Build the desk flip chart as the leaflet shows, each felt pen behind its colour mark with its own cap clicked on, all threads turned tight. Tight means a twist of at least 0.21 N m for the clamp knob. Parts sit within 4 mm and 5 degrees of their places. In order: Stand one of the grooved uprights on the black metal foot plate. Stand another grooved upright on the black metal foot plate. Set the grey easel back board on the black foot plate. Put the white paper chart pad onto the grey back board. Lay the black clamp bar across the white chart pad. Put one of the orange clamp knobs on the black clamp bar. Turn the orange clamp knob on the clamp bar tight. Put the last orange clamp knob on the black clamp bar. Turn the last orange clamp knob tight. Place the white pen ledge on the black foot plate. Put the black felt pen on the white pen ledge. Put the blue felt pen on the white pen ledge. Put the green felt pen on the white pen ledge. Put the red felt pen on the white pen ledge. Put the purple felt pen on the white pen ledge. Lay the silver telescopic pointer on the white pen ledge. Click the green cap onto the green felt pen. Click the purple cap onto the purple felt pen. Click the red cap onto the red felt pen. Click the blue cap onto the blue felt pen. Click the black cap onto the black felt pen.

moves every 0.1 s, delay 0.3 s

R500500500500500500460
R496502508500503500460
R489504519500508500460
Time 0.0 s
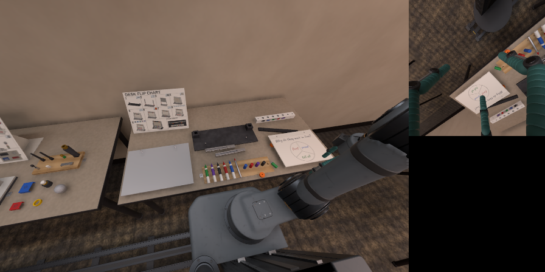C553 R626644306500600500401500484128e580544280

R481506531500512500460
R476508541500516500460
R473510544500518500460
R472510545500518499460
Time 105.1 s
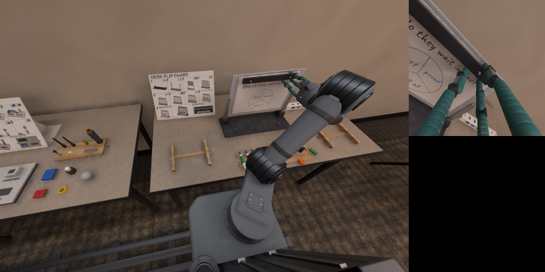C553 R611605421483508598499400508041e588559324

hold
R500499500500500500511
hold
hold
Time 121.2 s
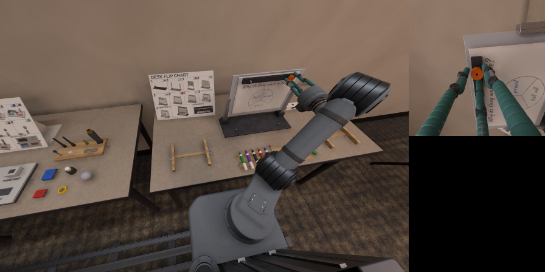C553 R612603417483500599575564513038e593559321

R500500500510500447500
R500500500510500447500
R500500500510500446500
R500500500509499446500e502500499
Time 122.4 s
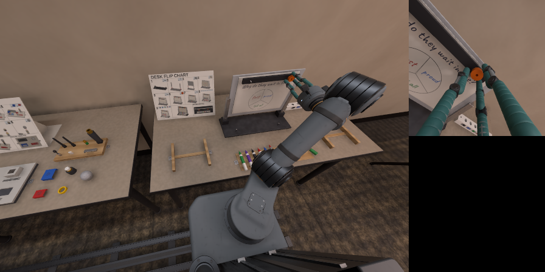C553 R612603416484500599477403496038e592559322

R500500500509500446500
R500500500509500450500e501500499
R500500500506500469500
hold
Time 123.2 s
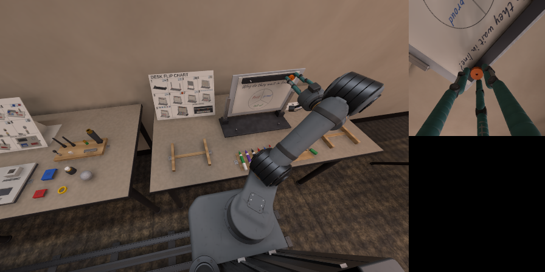C553 R612603416483500599402489483038e591559322

hold
hold
R500500500
hold
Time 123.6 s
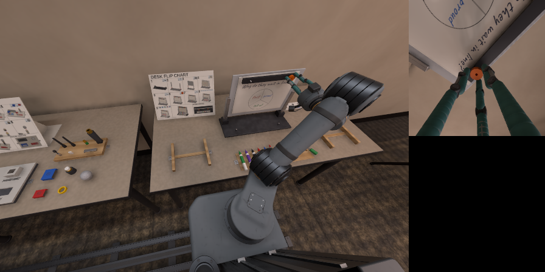C553 R612603416483500599402489483031e591559322

R500500500499500504500
R500500500496500523500
R500500500492500543500
R500500500491500552500
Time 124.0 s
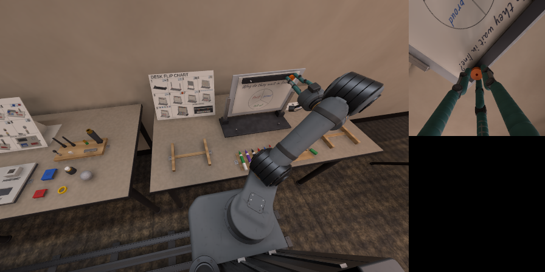C553 R612603416483500599402489483030e591560322

R500500500491500554500
R500500500490500554500
R500500500490501554500
R500500500491501554500
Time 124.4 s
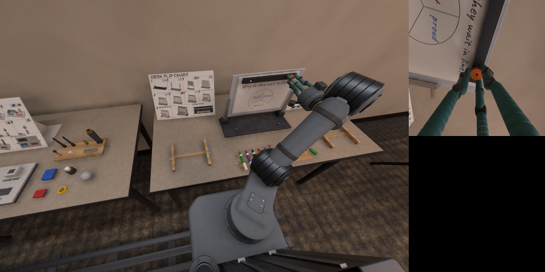C553 R612603417483500599430430488030e592559322

R500500500491501554500
R500500500490501554500
R500500500490501554500
R500500500490501553500
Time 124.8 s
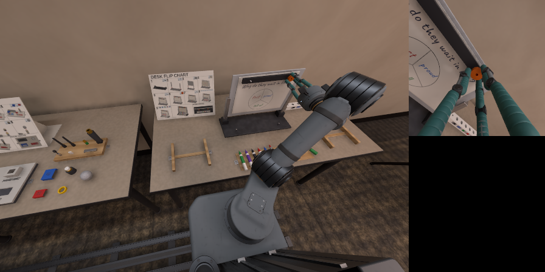C553 R612603417483500599494400499030e592559322

R500500500490501553500
R500500500490501554500
R500500499490501554500
R500500499490501554500
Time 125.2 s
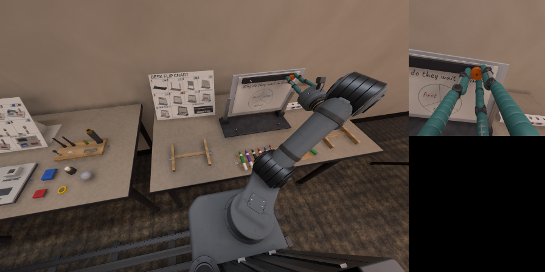C553 R612603417483500598576436513030e593559322

R500500500490501554500
R500500500490501553500
R500500500490501553500
R500500500490501554500
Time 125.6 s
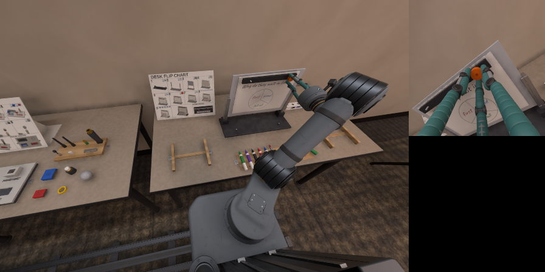C553 R612603417483499598597515517030e593559321

R500500500490500554500
R500500500490500554500
R500500500490500553500
R500500500490500553500
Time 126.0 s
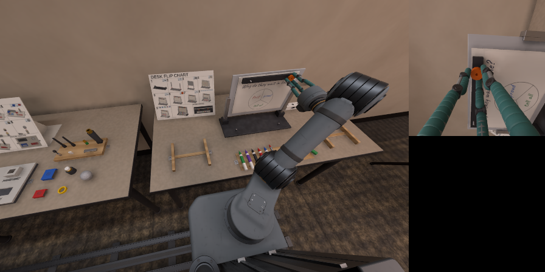C553 R612603417483499599554583510030e594559321

R500500499490500554500
R500500499490500554500e503497496
R500500500490500554500
R500500499490500554500
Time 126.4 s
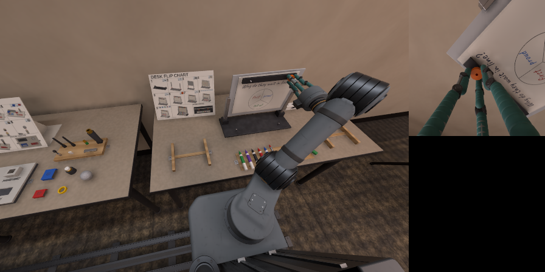C553 R612603417483499599486599498030e594559321

R500500500490500550500
R500500500494500531500
hold
hold
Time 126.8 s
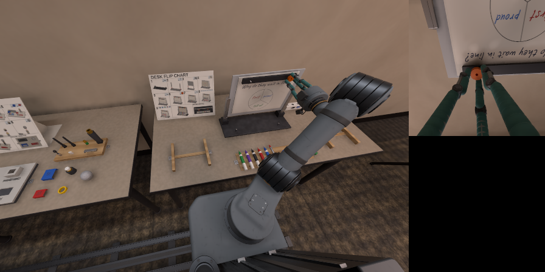C553 R612603416483499599413547485030e595559320

hold
R500500500499500500510
R500500500499500500508
hold
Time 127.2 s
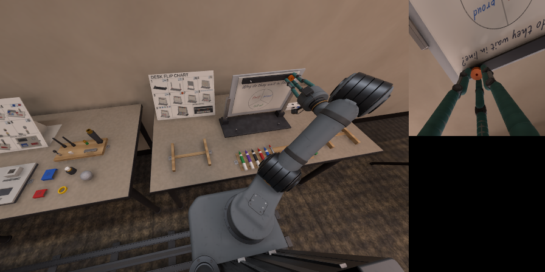C553 R612603417483499599406530484030e595559320

hold
R500500500503500488500
R500500500506500466500
R500500500508500451500
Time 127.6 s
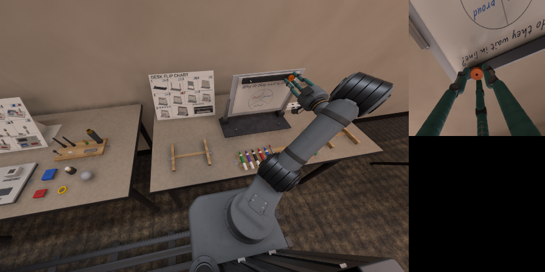C553 R612603417483500599406530484038e594559320

R500499500509500447500
R500500500510499446500
R500500500510499446500
R500500500510500447500
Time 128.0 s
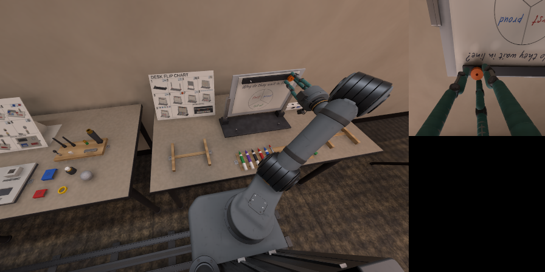C553 R612603417483500599444582490038e594559320

R499500500509500447500
R500500500509500446500
R501500500510500446500
R500500500510500447500
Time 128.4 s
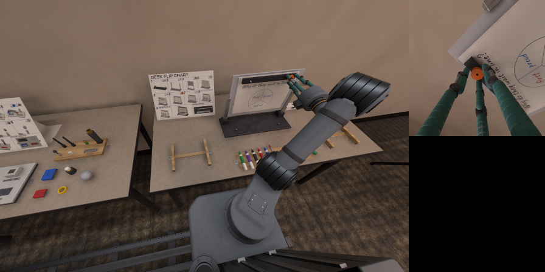C553 R612603417483500599522597504038e593559321

R500500500510500447500
R500500500509500446500e501499499
R500500500509500446500
R500500499510500447500
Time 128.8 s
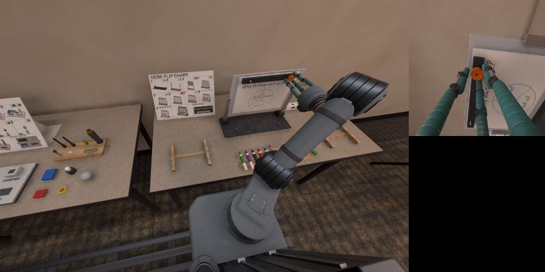C553 R612603417483500599580558514038e593559321

R499500500510499447500
R500500501509499446500
R501500500510500446500
R500500500510500447500
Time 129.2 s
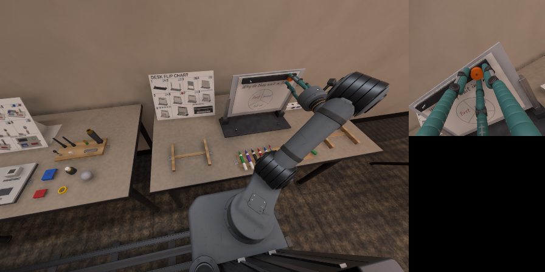C553 R612603416483500599593468516038e593559321

R499500500509500447500
R500500500509500447500
R500500500510499447500
R500500500510499446500
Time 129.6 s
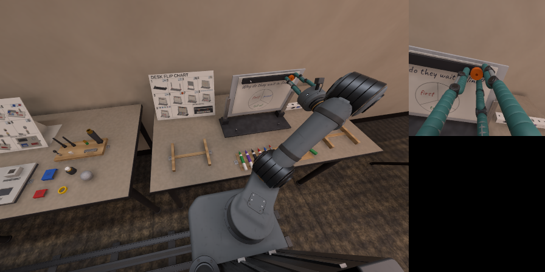C553 R612603416483500599539408507038e592559322

R500500500510500446500e501500499
R499500500509500446500
R501500500509500447500
R500500500509499447500
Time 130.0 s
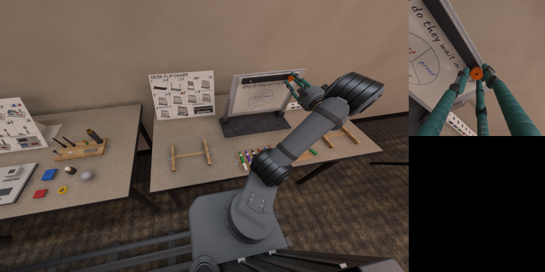C553 R612603416483500599459409493038e592559322

R500501500509499446500
R500500500508500458500
R500500500504500481500
hold
